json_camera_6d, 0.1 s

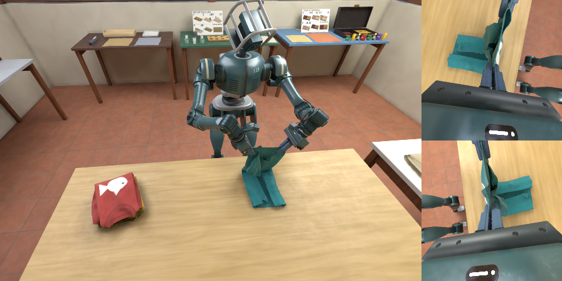R 187 52 879, 57 56 60, 14 66 -74, 4. L 315 46 888, -57 65 50, -13 -67 73, 4. Base. Camera 842, 1 -72 -70
{"right": {"position": [0.187, 0.052, 0.879], "rotation": [0.809, -0.503, -0.303, 0.135, 0.661, -0.738], "gripper": 0.004}, "left": {"position": [0.315, 0.046, 0.888], "rotation": [-0.812, -0.352, -0.466, -0.130, -0.670, 0.731], "gripper": 0.004}, "base": [0.000, 0.000, 0.000]}

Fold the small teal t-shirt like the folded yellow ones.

{"right": {"position": [0.187, 0.052, 0.879], "rotation": [0.810, -0.502, -0.304, 0.135, 0.663, -0.737], "gripper": 0.000}, "left": {"position": [0.315, 0.046, 0.889], "rotation": [-0.812, -0.351, -0.466, -0.130, -0.671, 0.730], "gripper": 0.003}, "base": [0.000, 0.000, 0.000]}
